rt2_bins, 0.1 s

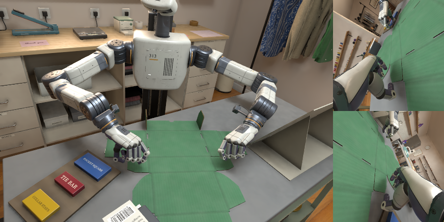R 668 -137 19, 39 8 -92, 32 92 21, 27, tips 16 18 106, 16 77 107, 6 44 75, -10 40 67, -22 39 60. L 660 210 21, 38 -7 -92, -34 92 -21, 28, tips 16 -17 106, 16 -76 108, 6 -44 74, -10 -40 66, -22 -39 59. Base. Camera 1174 -130 562, -83 15 -54, 11 99 10

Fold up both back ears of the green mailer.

0 128 128 128 128 128 128 181 128 128 128 128 128 128 128 128 128 128 128 128 128 128 128 128 128 128 128 128 128 182 128 128 128 128 128 128 128 128 128 128 128 128 128 128 128 128 128 128
